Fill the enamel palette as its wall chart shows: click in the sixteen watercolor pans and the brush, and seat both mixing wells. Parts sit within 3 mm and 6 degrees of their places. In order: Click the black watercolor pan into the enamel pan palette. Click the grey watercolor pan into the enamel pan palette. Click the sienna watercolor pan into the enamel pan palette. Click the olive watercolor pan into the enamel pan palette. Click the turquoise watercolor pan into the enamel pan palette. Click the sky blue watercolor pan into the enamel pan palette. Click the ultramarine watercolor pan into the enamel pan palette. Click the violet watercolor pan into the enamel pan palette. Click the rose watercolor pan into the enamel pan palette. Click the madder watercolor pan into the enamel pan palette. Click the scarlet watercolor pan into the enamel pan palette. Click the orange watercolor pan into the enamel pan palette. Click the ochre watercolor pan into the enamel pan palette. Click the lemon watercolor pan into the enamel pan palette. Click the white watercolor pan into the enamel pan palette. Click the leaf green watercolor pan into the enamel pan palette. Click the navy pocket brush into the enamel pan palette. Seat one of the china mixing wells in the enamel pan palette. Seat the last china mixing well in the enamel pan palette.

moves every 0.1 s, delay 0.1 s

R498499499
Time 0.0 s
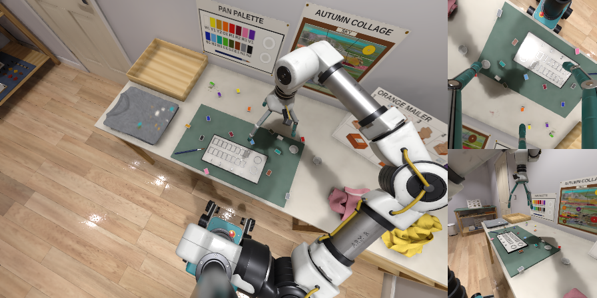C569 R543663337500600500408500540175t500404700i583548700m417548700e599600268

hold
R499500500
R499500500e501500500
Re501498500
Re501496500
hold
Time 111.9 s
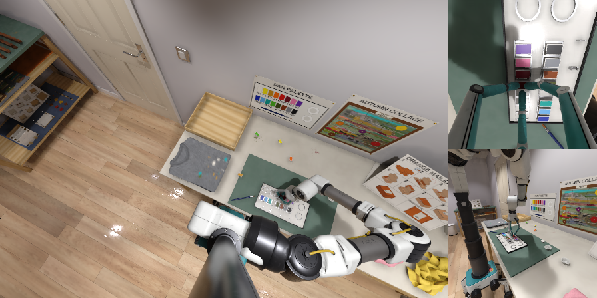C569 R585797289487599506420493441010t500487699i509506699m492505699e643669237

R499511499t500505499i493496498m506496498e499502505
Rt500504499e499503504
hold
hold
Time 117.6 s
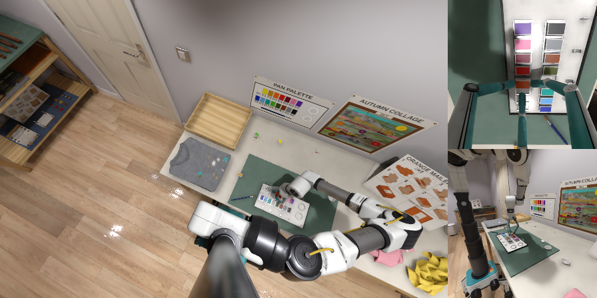C569 R578797292488599506419494442026t500479699i519512699m488507697e641670245

hold
hold
R499501500
R499503500500499500500
R499504500
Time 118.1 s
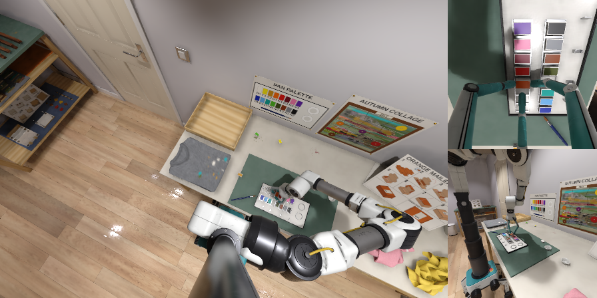C569 R578798292488599506419493442026t500479699i519512699m488507697e641670245

R499504500t500503500i496494499
R499503500t500501500i499498500
Rt500500499i501500500
Rt500499500i501501500m499501500
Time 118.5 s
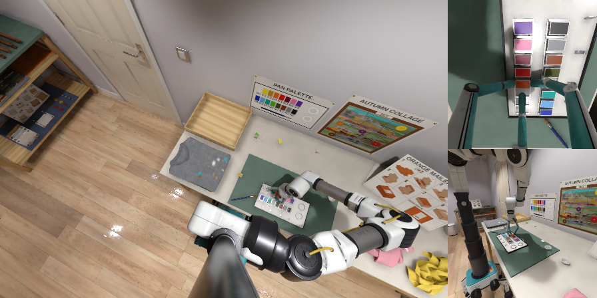C569 R578800292488599505419493441027t500478699i520513700m488507697e640671246

R499498499t500498500i502501500m498501500
R499493499t500497500i502501500m497502500
R499488499t500498500
R501488498t500499500i500499500m494503501
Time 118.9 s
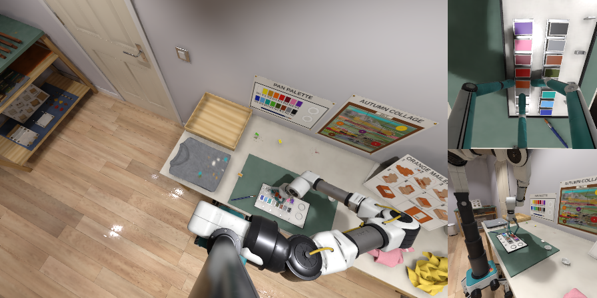C569 R578799292488599506419493441032t500475699i522514700m486508697e641671246

R503492496t500502501i497497500m499501502
Rt500507501i493494500m505497502
R502500498t500512500i489493500m509495501
R500504499t500513500i489494500m504498500
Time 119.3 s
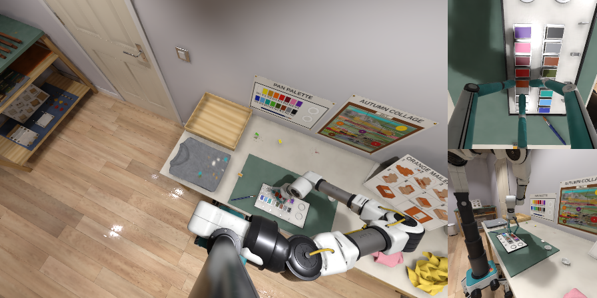C569 R579796292488599506419493441020t500482700i515509700m488507700e641669243

R500508499t500506500i495497500m504498500
R499510499t500501500
R500512498t500504498i494496497m508495497
R499512499t500505498i493495498m508496497
